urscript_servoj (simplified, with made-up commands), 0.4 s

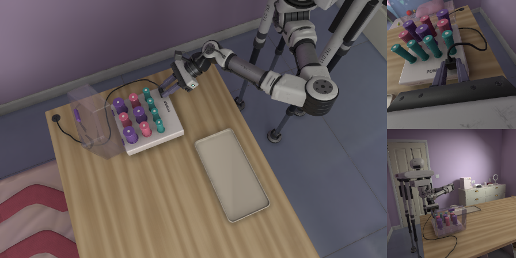R joints -55 99 93 139 147 64 -84, 734 -139 70, 82 -27 -51, -32 -95 -2, 23. Torso joints 553. Base. Camera 1021 330 959, -27 -29 -92, -73 68 0
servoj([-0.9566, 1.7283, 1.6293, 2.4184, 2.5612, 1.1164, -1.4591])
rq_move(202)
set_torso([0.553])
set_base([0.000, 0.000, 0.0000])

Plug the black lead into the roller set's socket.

servoj([-0.9582, 1.7280, 1.6230, 2.4232, 2.5631, 1.1169, -1.4617])
rq_move(168)
set_base([0.000, 0.000, 0.0003])
